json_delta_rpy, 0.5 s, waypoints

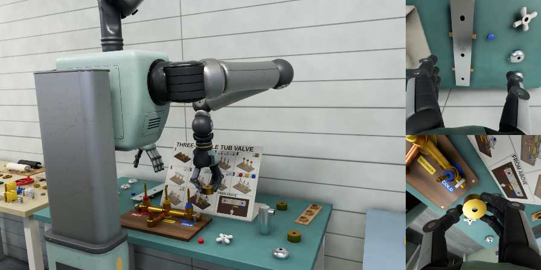R 324 -163 148, 5 -2 -100, 82 -57 5, 38, tips 0 -27 145, 23 22 146, 0 30 147, -23 18 145. L 537 268 135, 1 0 -100, 8 100 0, 126, tips 0 76 145, 23 -73 146, 0 -74 147, -23 -75 147. Base. Camera -732 -697 545, 88 45 -17, 45 -89 -4

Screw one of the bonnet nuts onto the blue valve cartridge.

{"right": {"position": {"x": -10.7, "y": 51.1, "z": 22.9}, "rotation": {"roll": -0.4, "pitch": -0.1, "yaw": 19.3}, "grip": 0.19, "thumb": {"thumb_x": 0.0, "thumb_y": 11.9, "thumb_z": -3.2}, "index": {"index_x": 0.0, "index_y": -3.2, "index_z": -0.6}, "middle": {"middle_x": 0.0, "middle_y": -15.0, "middle_z": -3.3}, "ring": {"ring_x": 0.0, "ring_y": 0.1, "ring_z": 0.0}}, "left": {"position": {"x": -0.2, "y": 0.4, "z": 0.0}, "thumb": {"thumb_x": 0.0, "thumb_y": -0.6, "thumb_z": 0.7}, "index": {"index_x": 0.0, "index_y": -0.1, "index_z": -0.1}, "middle": {"middle_x": 0.0, "middle_y": 0.1, "middle_z": 0.6}, "ring": {"ring_x": 0.0, "ring_y": 0.3, "ring_z": 0.2}}, "base": {"forward": -0.1, "left": -0.1, "turn_left": 0.0}}
